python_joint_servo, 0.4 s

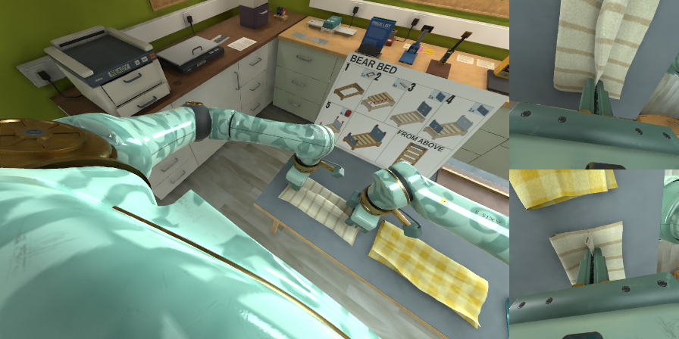R joints 74 25 -96 102 -139 95 141, 399 -77 30, -1 0 -100, -100 2 1, 3. L joints 59 29 -77 103 97 -112 17, 403 106 29, -1 0 -100, -100 0 1, 3. Torso joints 420. Base. Head 37 56. Camera 97 43 545, 44 34 -83, 60 -80 0
right.servo_j([1.299, 0.439, -1.684, 1.773, -2.424, 1.667, 2.469])
right.gripper.move(0.003)
left.servo_j([1.027, 0.507, -1.340, 1.802, 1.689, -1.960, 0.295])
left.gripper.move(0.003)
torso.move(0.420)
base.move(0.000, 0.000, 0.000)
head.move(0.649, 0.981)

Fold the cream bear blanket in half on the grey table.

right.servo_j([1.293, 0.437, -1.685, 1.770, -2.427, 1.663, 2.472])
right.gripper.move(0.005)
left.servo_j([1.023, 0.503, -1.345, 1.802, 1.675, -1.959, 0.299])
left.gripper.move(0.005)
